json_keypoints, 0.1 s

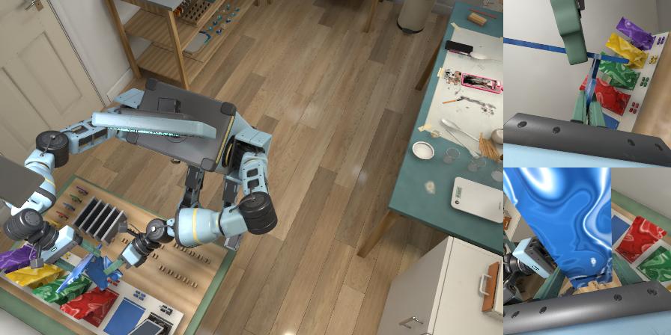R 622 -51 326, 2 58 -82, 73 -57 -38, 81. L 610 7 276, 73 -57 -38, -60 -29 -74, 5. Base. Camera 726 548 1417, -47 -21 -86, -38 92 -1
{"right": {"points": [619.5, -119.9, 423.9, 584.9, -22.2, 345.3, 658.4, -79.1, 306.7]}, "left": {"points": [521.7, 75.2, 321.3, 602.3, 3.8, 266.8, 617.4, 11.0, 285.4]}, "base": [0.0, 0.0, 0.000]}

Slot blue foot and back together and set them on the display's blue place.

{"right": {"points": [619.3, -120.2, 424.1, 588.4, -25.2, 343.7, 654.6, -76.5, 308.8]}, "left": {"points": [520.1, 71.4, 324.1, 602.1, 0.6, 271.6, 614.3, 6.4, 286.7]}}
